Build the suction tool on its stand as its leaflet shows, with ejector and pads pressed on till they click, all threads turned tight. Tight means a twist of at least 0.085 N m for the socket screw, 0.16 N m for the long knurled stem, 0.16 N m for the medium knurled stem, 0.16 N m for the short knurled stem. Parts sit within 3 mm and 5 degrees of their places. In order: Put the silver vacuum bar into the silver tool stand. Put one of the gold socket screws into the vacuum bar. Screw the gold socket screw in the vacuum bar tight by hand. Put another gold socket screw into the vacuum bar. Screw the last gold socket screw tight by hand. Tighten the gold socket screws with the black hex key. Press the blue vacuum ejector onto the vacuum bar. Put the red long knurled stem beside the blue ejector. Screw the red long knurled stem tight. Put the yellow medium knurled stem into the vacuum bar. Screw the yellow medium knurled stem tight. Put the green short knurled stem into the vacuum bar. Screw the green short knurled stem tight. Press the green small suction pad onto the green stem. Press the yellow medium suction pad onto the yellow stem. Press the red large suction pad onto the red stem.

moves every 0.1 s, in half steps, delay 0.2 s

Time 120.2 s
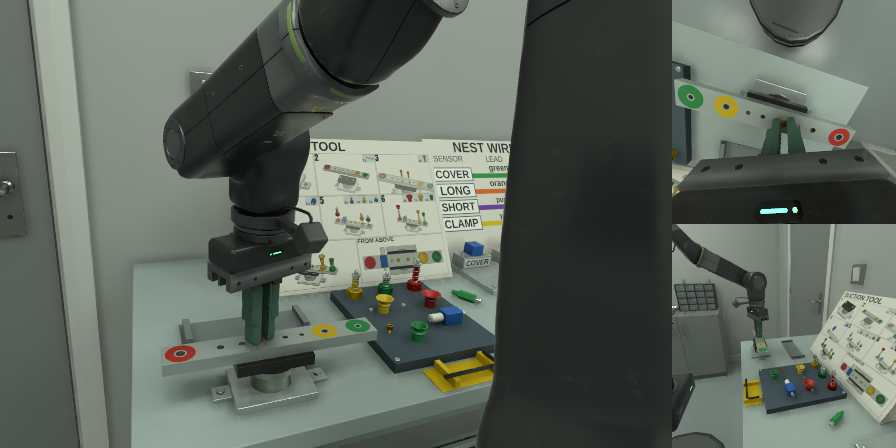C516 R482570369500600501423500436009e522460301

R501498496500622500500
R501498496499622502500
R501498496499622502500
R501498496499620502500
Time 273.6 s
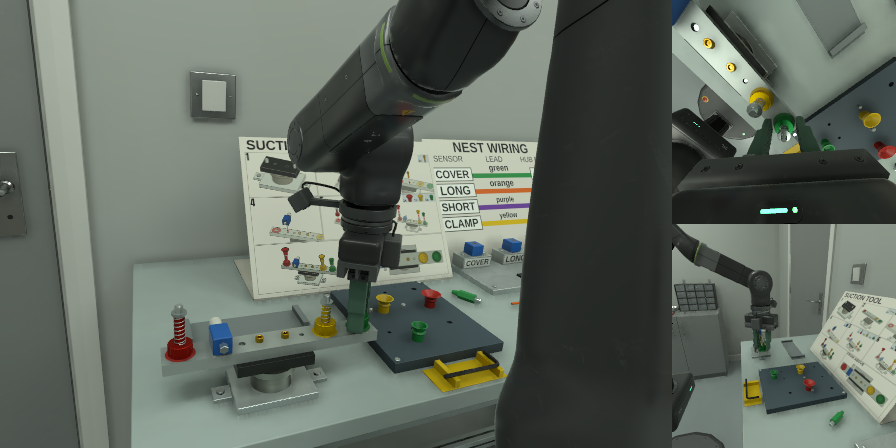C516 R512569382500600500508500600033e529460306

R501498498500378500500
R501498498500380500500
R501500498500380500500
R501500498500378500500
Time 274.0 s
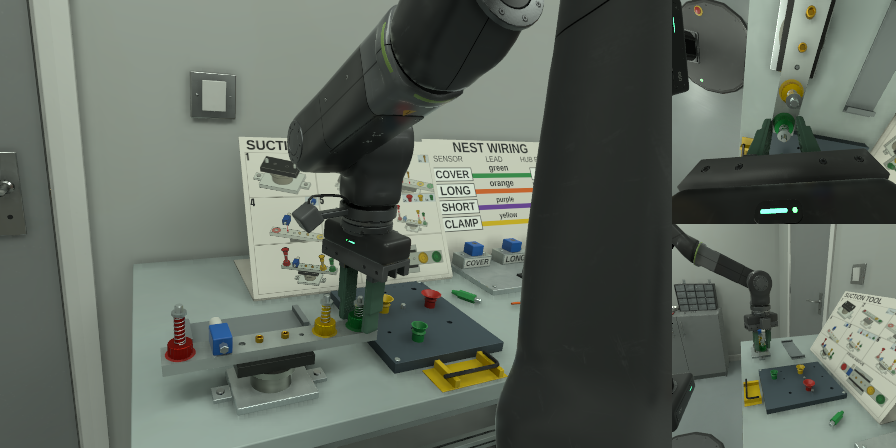C516 R512569382500600500427500568033e529460306

R501498498500378500500
R501498498500378500500
R500498500498378499500
R500500500498380499500
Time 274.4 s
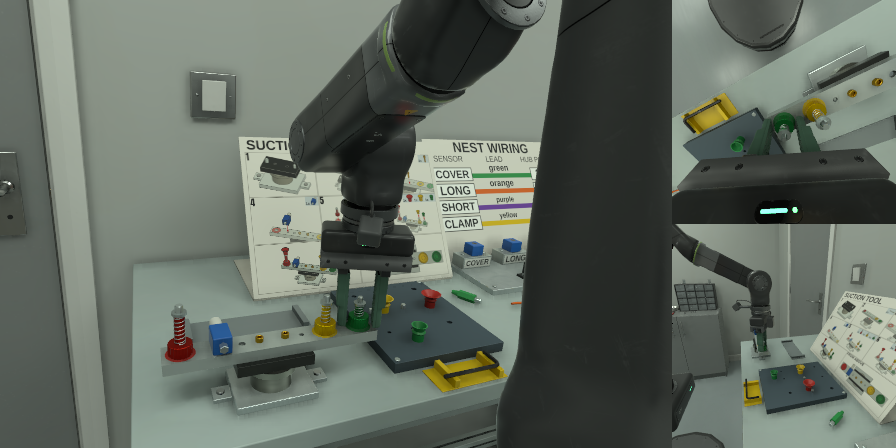C516 R512569382500600500401500485033e529460306

R500500500500380500500
R501498498500378500500
R501498498500378500500
R501498498500378500500
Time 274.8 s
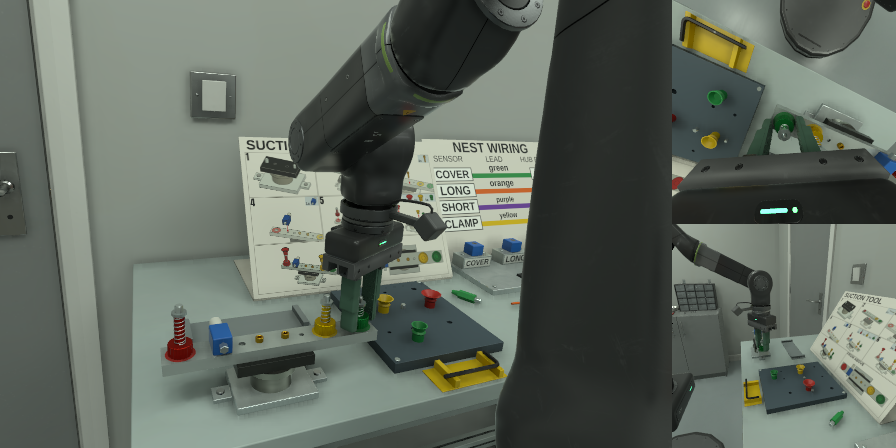C516 R512569382500600500449500414033e529460306

R501498498500380500500
R500498500500380500500
R498500499500378500500
R498500499500378500500
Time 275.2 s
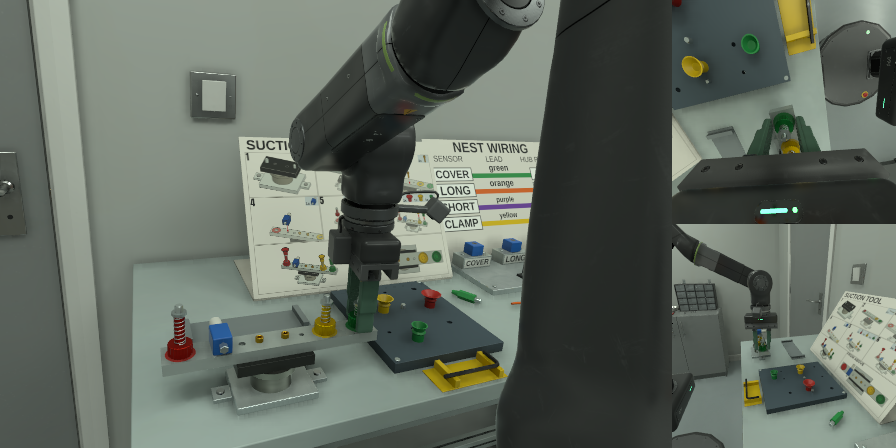C516 R513569382500600500536500407033e529460306

R501498498500378500500
R501498498500380500500
R501498498502388501500
R498500499502428501500
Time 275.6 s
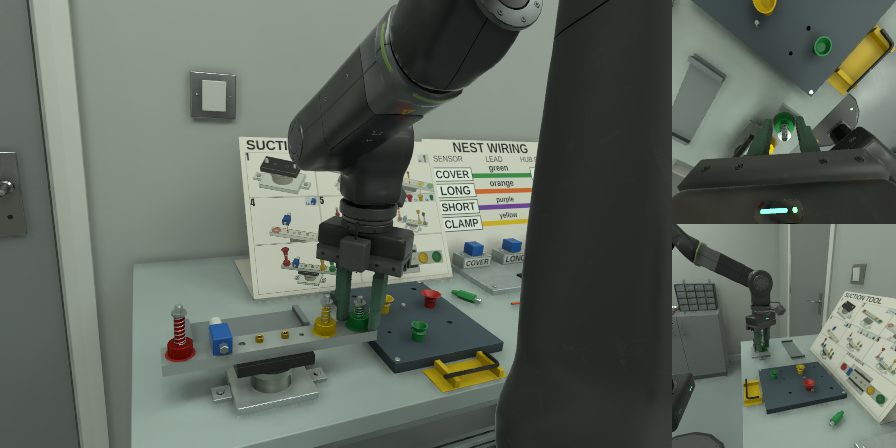C516 R512569382501600500596499470033e529460306

R500500500500472500500
hold
R501498498
hold
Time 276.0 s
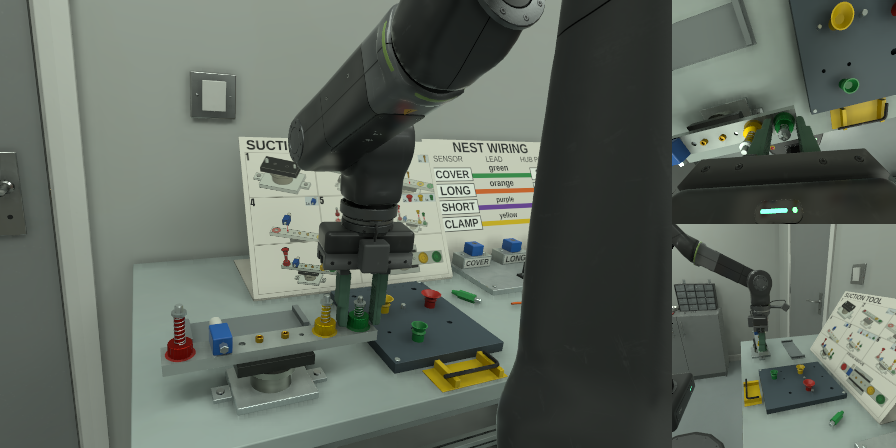C516 R512569382500600500597500524033e529460306

hold
R501500498500520500467
R501500498500542500500
R500500500500566500500
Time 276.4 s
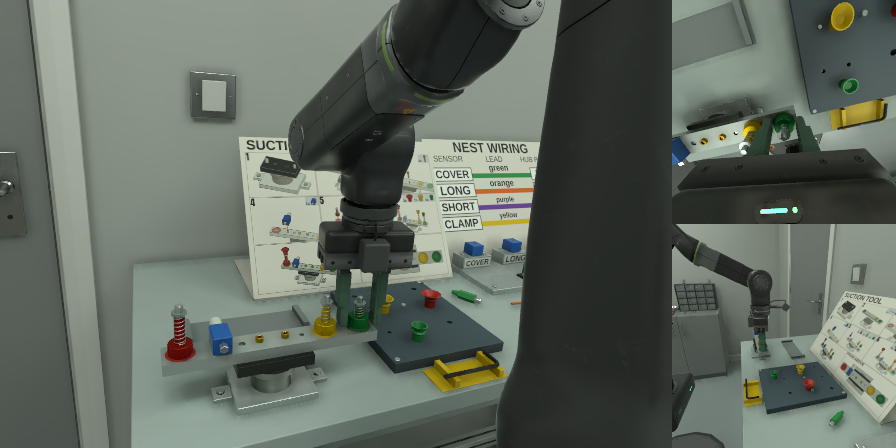C516 R512569382500600500597500524033e529460306

R500500500500584500500
R501498498500602500500
R501498498500614500500
R500498497500620500500
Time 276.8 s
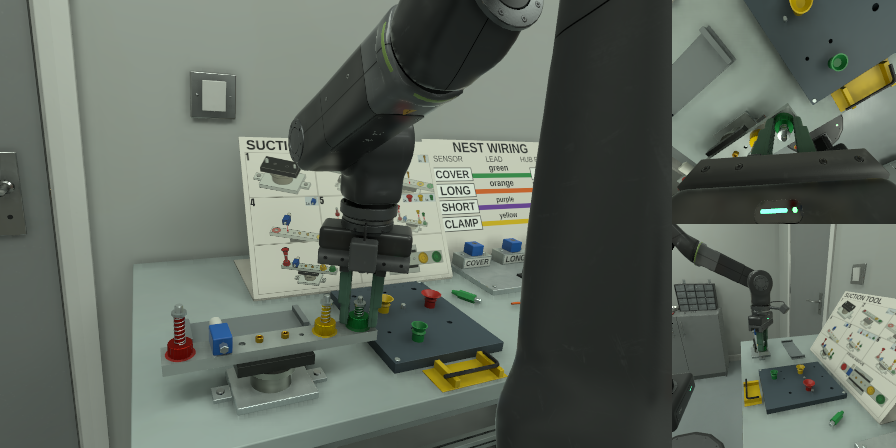C516 R512569382500600500598500479026e529460306

R500498497500622500500
R500498497500622500500
R500498497500622500500
R498498499500622500500
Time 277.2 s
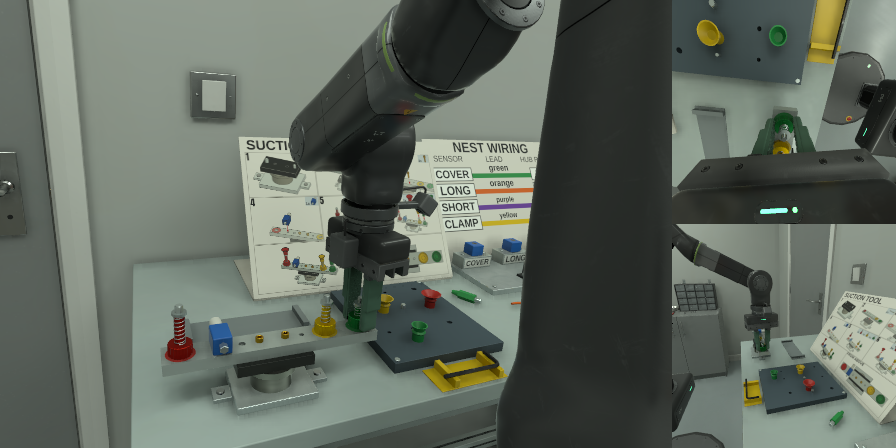C516 R513569382500600500548500412025e529460306

R498498499500620500500
R498498499500620500500
R498498499500622500500
R500498500500622500500
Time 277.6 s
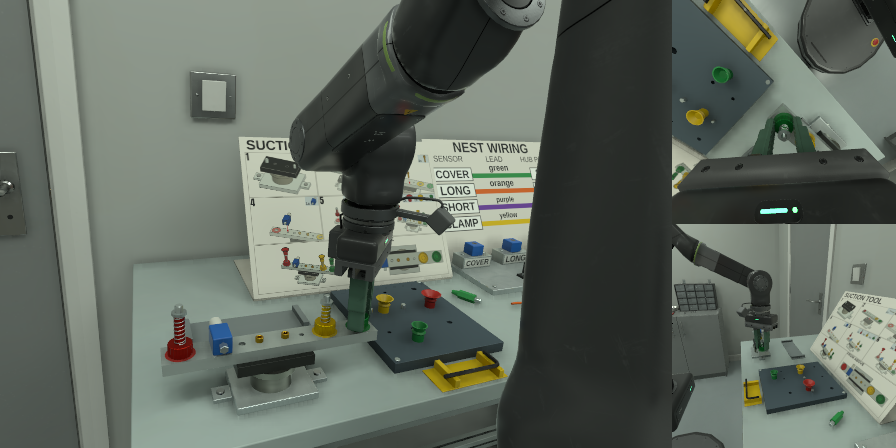C516 R513569382500600500461500408025e529460306

R500498500500622500500
R500498500500622500500
R500498500500622500500
R500498500500620500500
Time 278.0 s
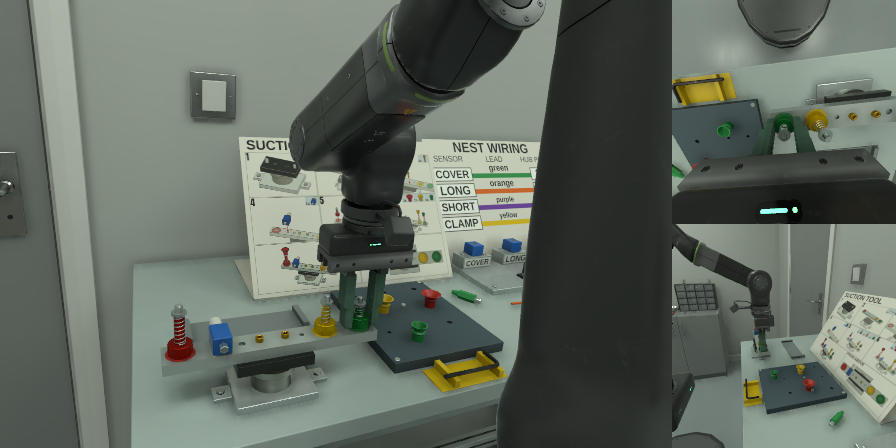C516 R512569382500600500404500473025e529460306

R500498500500620500500
R500498500500622500500
R500498500500622500500
R500498500500622500500
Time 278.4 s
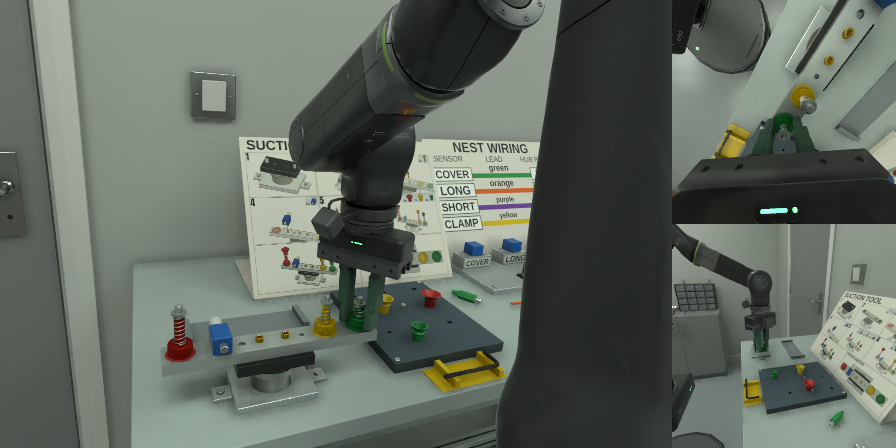C516 R512569382500600500419500558025e529460306

R500498500500622500500
R500498500500622500500
R501498498500620500500
R501498498500620500500
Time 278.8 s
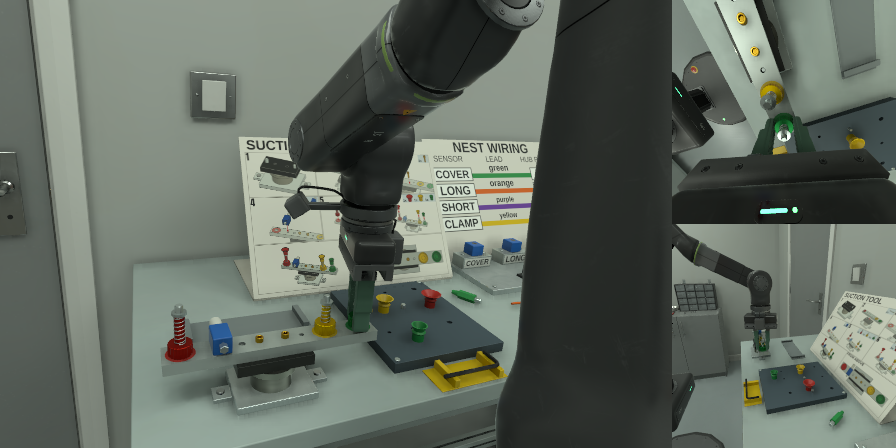C516 R512569382500600500495500600025e529460306

R501498498500614500500
R501498498500572500500
R501498498500526500500
hold
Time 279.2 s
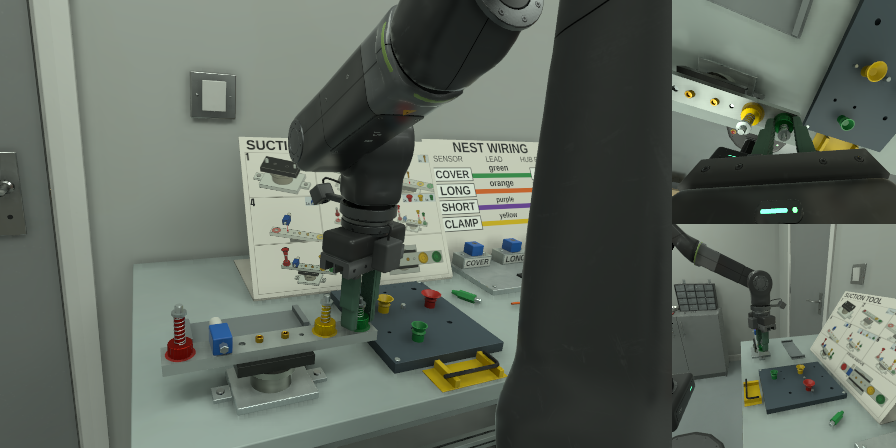C516 R512569382500600500574500568025e529460306

hold
R501498498500482500510
R501498498500460500508
R501498498500436500500
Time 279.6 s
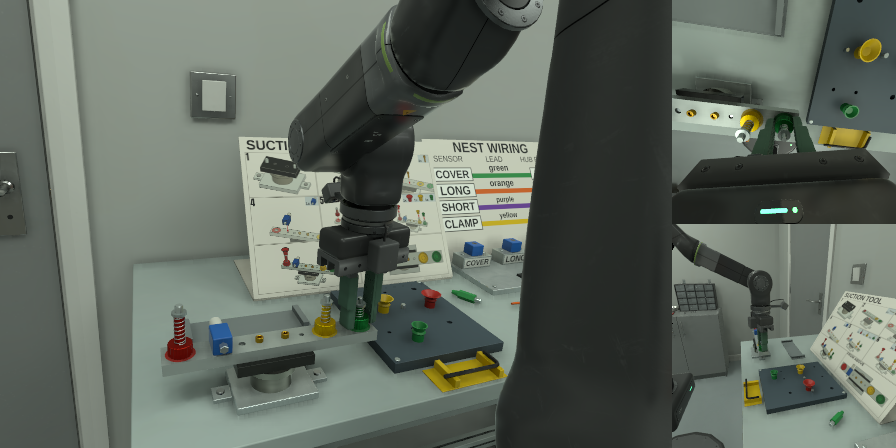C516 R512569382500600500581500559025e529460306

R501498498500416500500
R500500497500396500500
R500500497500384500500
R500500497500380500500
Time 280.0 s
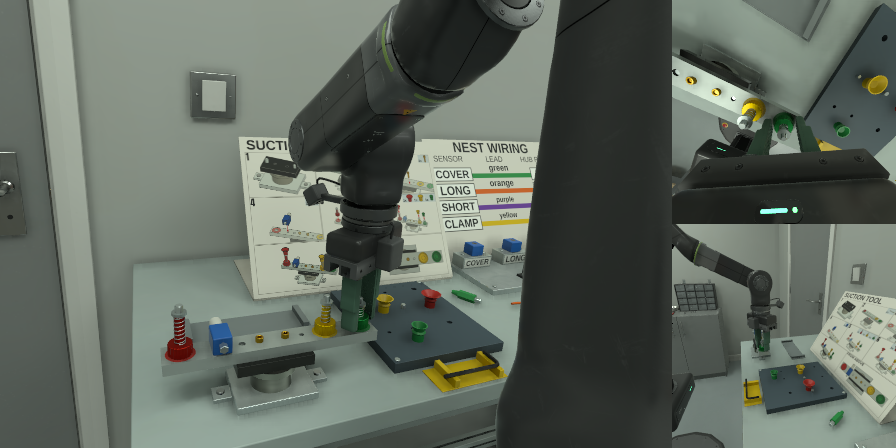C516 R512569382500600500548500588033e529460306

R501498498500380500500
R501498498500378500500
R501498498500378500500
R501500498500378500500
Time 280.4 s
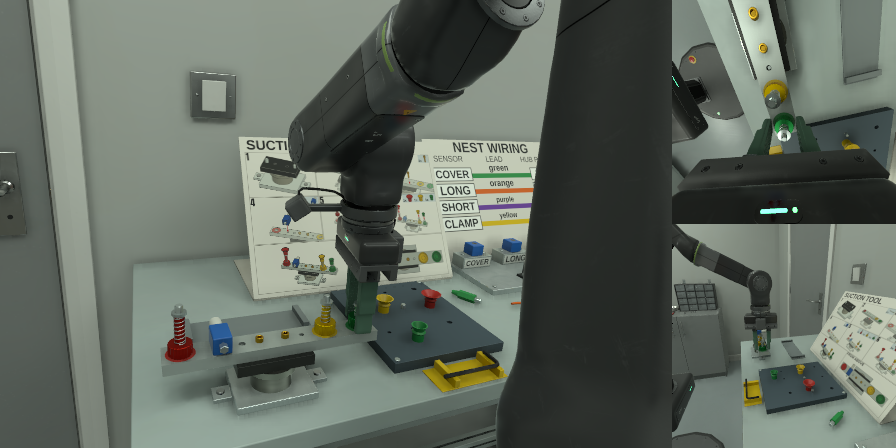C516 R512569382500600500464500593033e529460306

R501500498500380500500
R501500498500380500500
R501500498500378500500
R500498500500378500500
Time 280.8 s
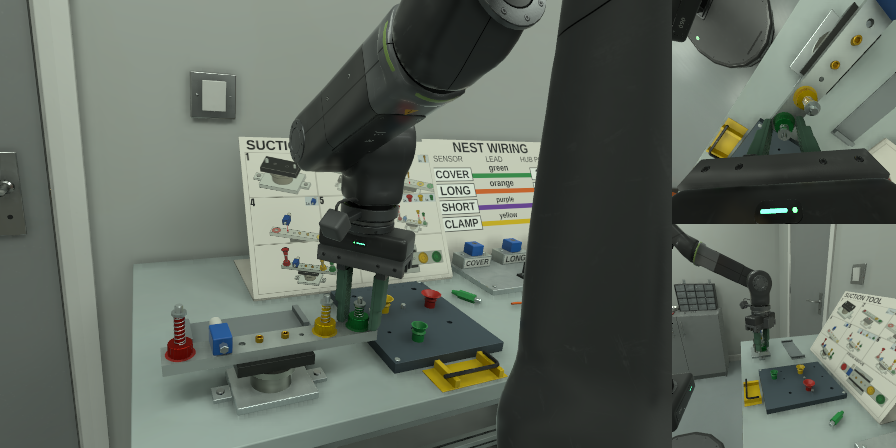C516 R512569382500600500405500530033e529460306

R500498500501378498500
R501500498501380498500
R500500497500380500500
R501498498500378500500
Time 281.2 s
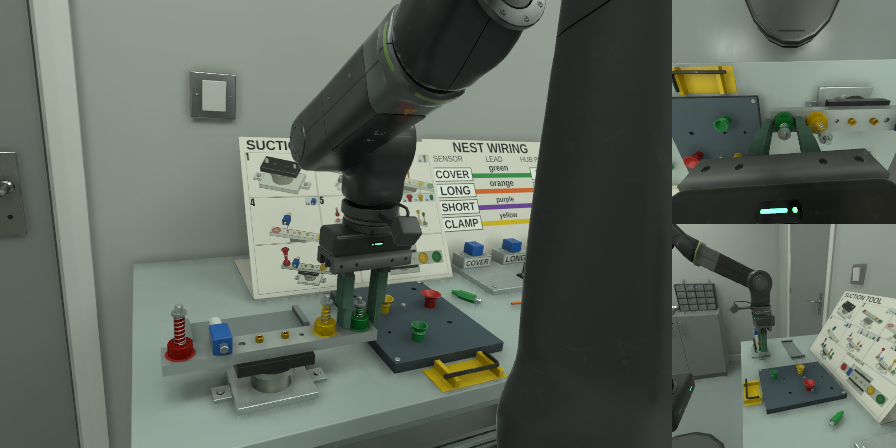C516 R512569382500600500417500444033e529460306

R500498500500378500500
R500498500500378500500
R500500500500378500500
R501500498501380498500
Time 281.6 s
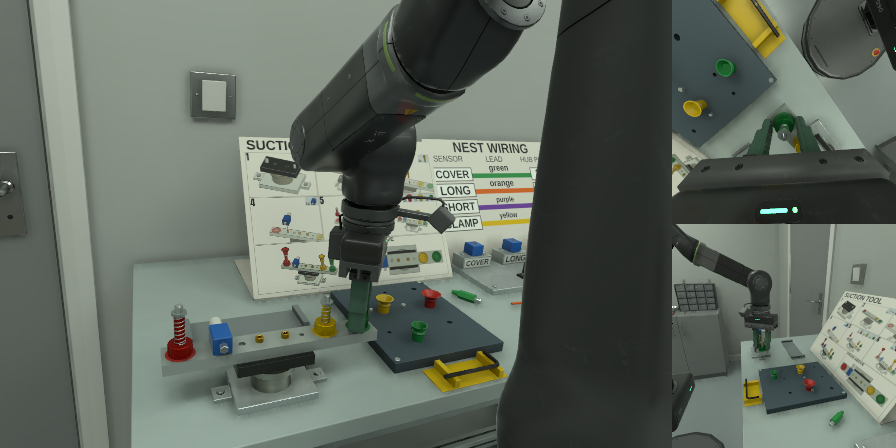C516 R512569382500600500492500400033e529460306

R501498498501380498500
R501498498500378500500
R500500500500378500500
R498500499500380500500
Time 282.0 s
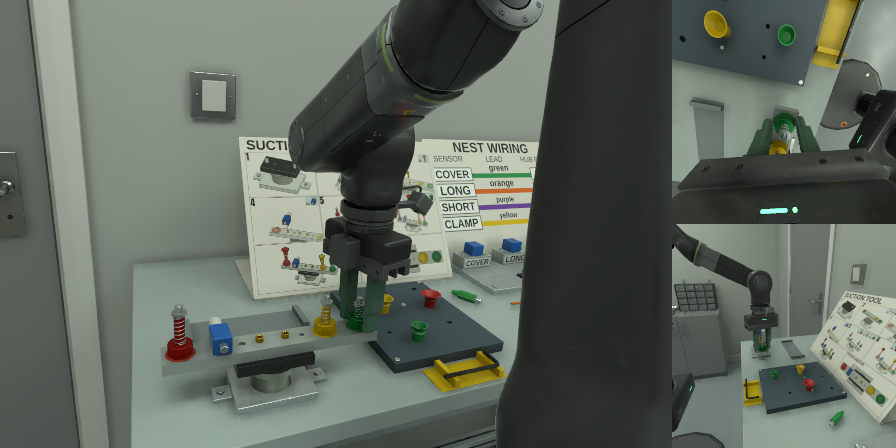C516 R512569382500600500573500432033e529460306

R498498499500388500500
R501498498500428500500
R501498498500472500500
hold
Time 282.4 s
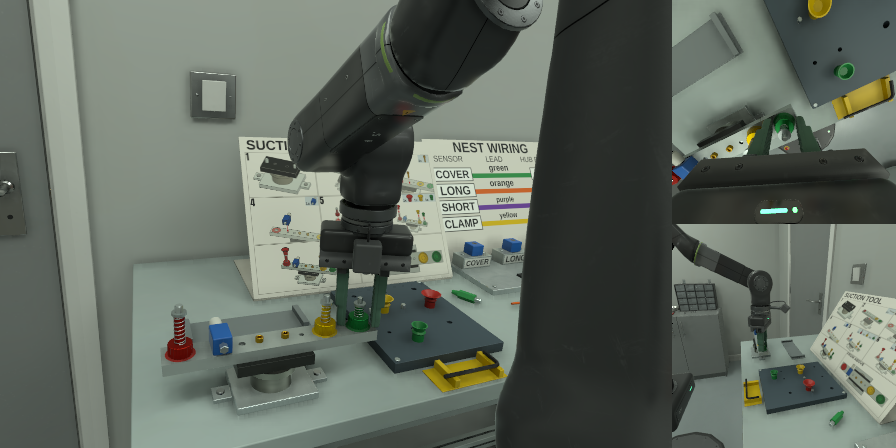C516 R512569382500600500599500512033e529460306

hold
R501500498500520500467
R501500498500542500500
R501500498500566500500
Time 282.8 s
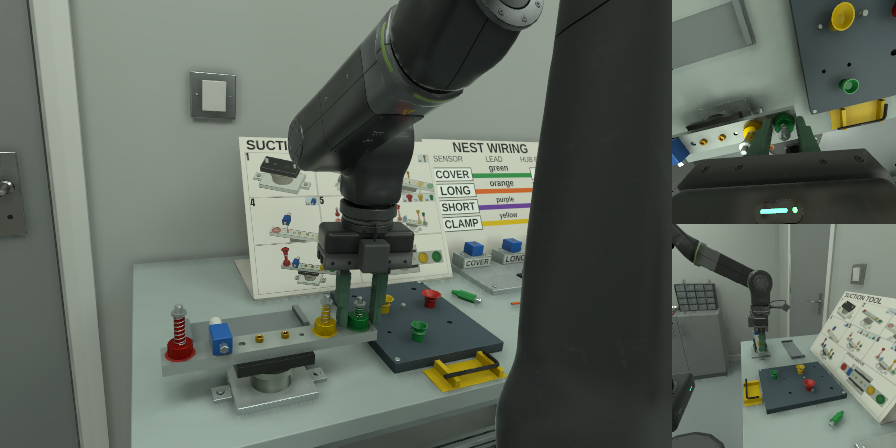C516 R512569382500600500597500524033e529460306

R500500500502584501500
R501500498500602500500
R501500498500616500500
R501500498500620500500
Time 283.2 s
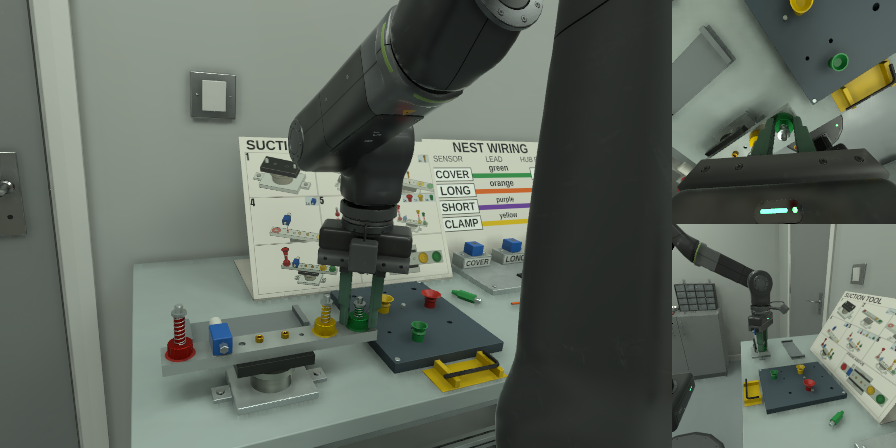C516 R512569382500600500598500480026e529460306

R501500498500620500500
R501500498500622500500
R501500498500622500500
R500500500500622500500
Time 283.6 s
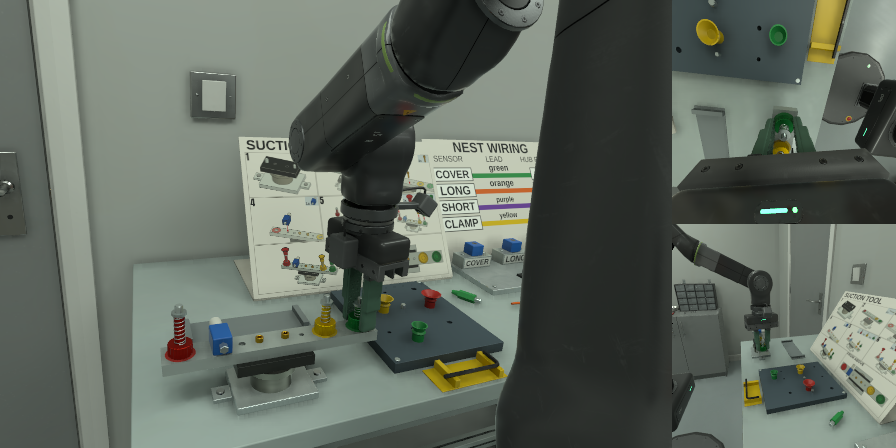C516 R512569382500600500548500412025e529460306

R500500500500622500500
R500500500500622500500
R500500500501620498500
R500500500501620498500
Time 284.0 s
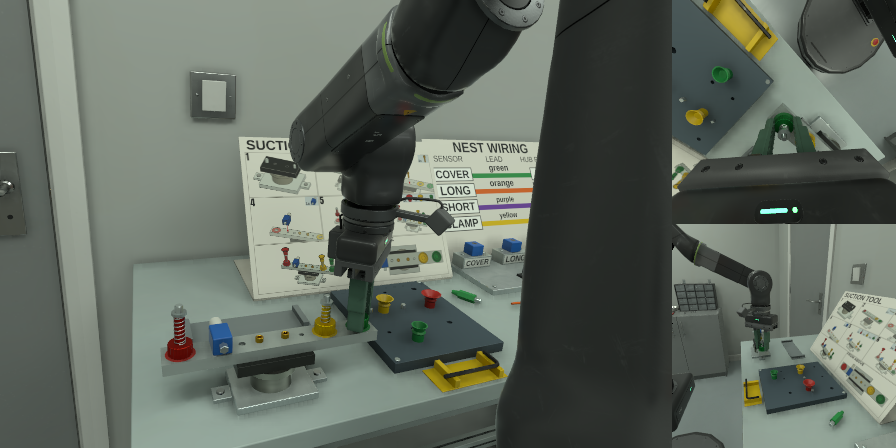C516 R512570382500600500461500408025e529460306

R500500500500622500500
R500500500500622500500
R500500500501622498500
R500500500501622498500
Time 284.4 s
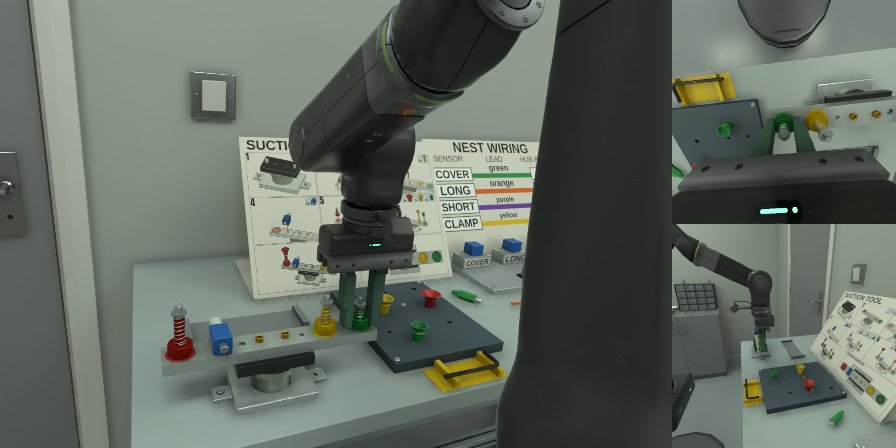C516 R512570382500600500404500473025e529460306

R500500500500622500500
R500500500500620500500
R500500500500620500500
R500500500500622500500
